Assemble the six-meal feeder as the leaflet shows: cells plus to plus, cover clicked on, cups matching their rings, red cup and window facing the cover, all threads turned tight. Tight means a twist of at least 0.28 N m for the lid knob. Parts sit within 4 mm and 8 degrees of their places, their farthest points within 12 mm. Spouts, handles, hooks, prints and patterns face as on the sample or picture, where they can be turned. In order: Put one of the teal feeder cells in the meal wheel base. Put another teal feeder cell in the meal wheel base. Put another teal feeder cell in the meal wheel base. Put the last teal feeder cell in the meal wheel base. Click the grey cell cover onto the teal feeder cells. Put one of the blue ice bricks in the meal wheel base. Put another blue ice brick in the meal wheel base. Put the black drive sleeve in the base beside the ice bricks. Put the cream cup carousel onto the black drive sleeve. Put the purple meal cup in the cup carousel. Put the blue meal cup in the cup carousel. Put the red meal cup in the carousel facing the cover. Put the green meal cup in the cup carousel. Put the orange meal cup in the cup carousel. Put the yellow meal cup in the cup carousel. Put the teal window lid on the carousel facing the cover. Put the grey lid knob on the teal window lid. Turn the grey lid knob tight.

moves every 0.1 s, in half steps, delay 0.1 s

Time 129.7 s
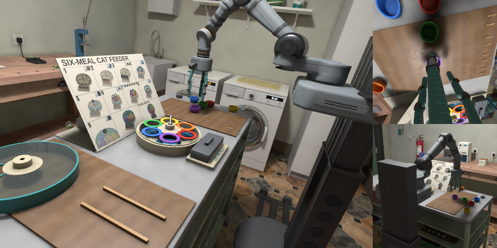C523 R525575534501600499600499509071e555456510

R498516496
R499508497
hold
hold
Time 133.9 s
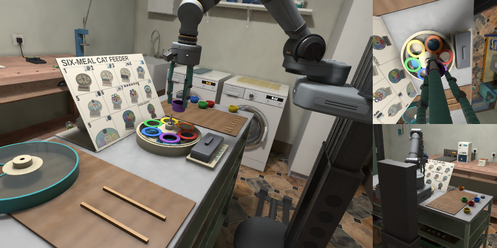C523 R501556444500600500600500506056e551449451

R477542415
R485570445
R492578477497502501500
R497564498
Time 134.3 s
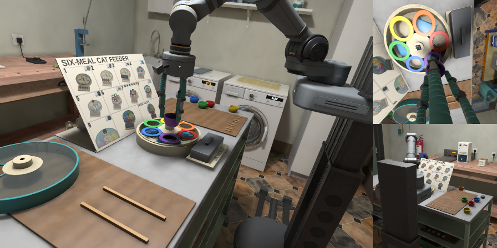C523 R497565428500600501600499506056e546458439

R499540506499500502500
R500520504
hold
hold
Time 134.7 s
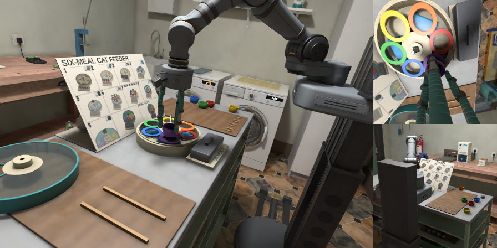C523 R496573428500600500600500506056e543463438

hold
hold
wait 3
R501514503
R501528505
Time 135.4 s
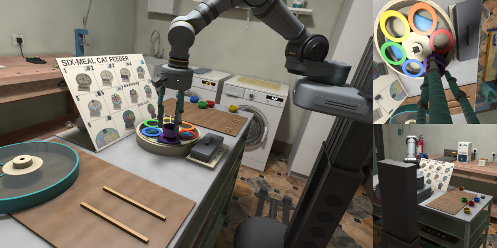C523 R496573428500600500600500506056e543463438

R500530504
R499526502
R500520500
R500514500
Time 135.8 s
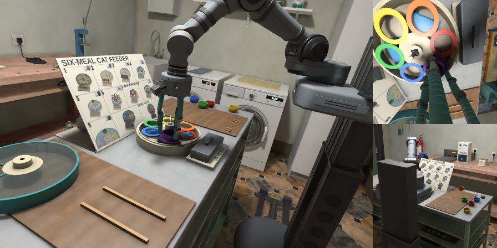C523 R497580429500600500600500506056e541467438

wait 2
R500500500
hold
R500500500500500500510
R500500500500500500506
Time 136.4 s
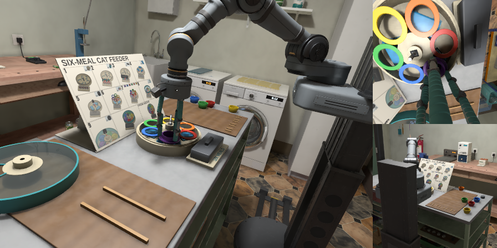C523 R496581429500600500600500506056e540468438

hold
hold
hold
hold
R500476500500500500510
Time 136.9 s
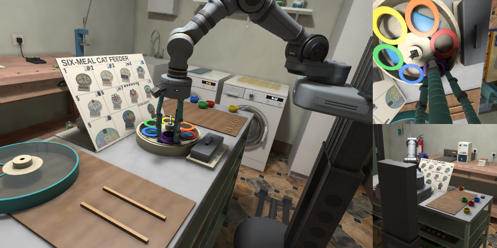C523 R496581429500600500600500506062e540468438

R502448501
R504418509
R507406525
R511434564
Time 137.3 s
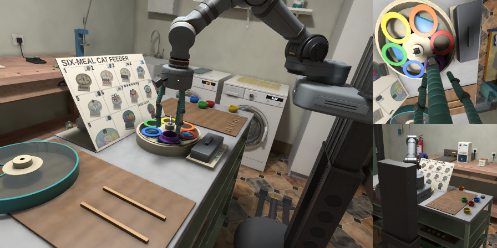C523 R497570429499600500600501506072e544461439

R518474601
R521500620499498497500
R522510621
R523514620
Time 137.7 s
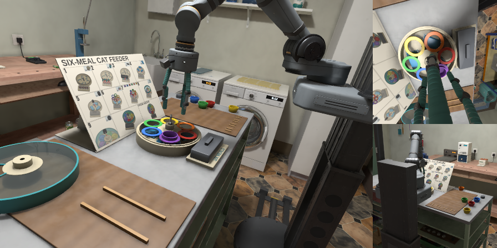C523 R500562449499600500600501507072e548452452

R524514618
R522514621
R522514621
R523514620
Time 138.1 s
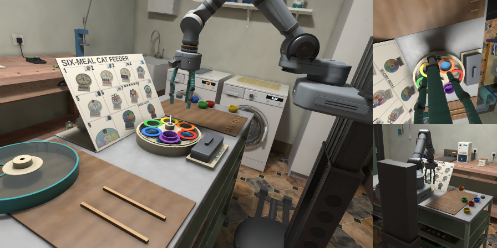C523 R505565475500600499600500507072e548450469

R523512620502500501500
R523512620
R523514620
R522514621501498498500
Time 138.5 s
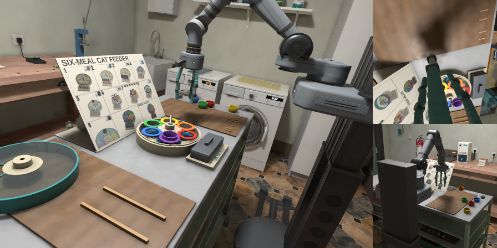C523 R511568501500600499600500507072e550451487

R522514619
R523514617
R522512619502500501500
R522512619
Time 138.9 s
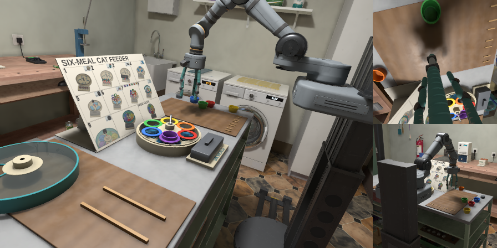C523 R516571528501600499600500508072e552456505

R523514620
R523514620
R522512619
R522514619
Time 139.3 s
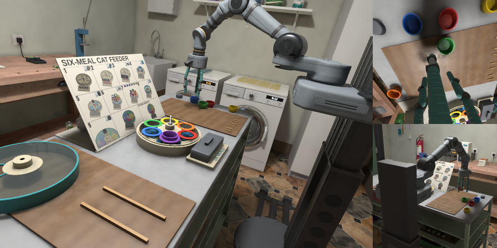C523 R521574554500600499600500508072e556464523

R521516616502498501500
R517522598
R512526571
R505526540
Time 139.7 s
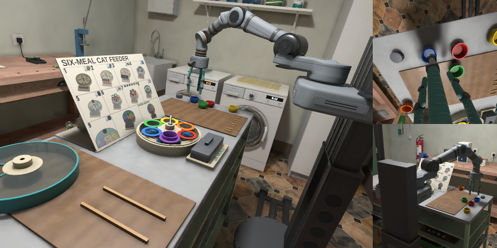C523 R526578578501600499600499509072e561477540

R501520514
R498512503
hold
hold
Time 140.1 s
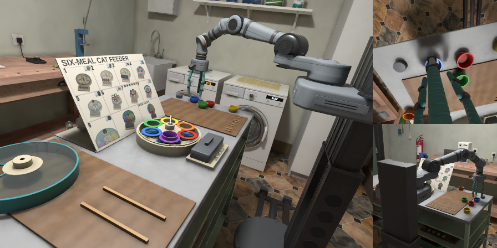C523 R527582584500600500600500509072e562483543

hold
hold
R499518502
R498534503
R498534503
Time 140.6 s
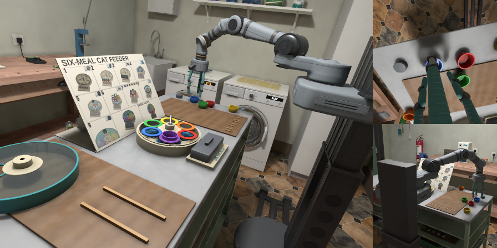C523 R527584584500600500600500509072e561484544

R498522503
hold
R500502500
hold
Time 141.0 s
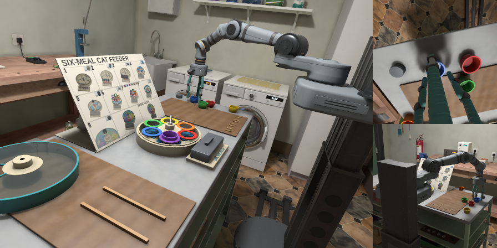C523 R526589584500600500600500509072e561489544

hold
hold
R500500500500500500482
hold
hold
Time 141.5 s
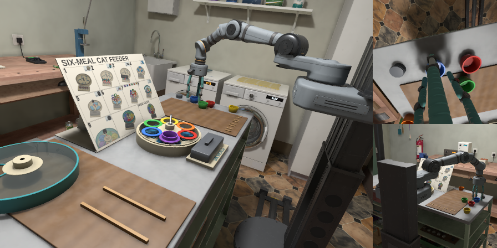C523 R526589584500600500600500509071e561488544

hold
hold
hold
R502496501
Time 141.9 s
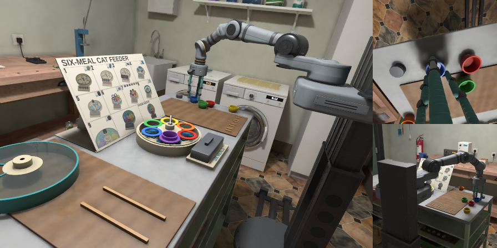C523 R526589584500600500600500509057e561489544

R502476501
R499454495
R488448461
R477454424
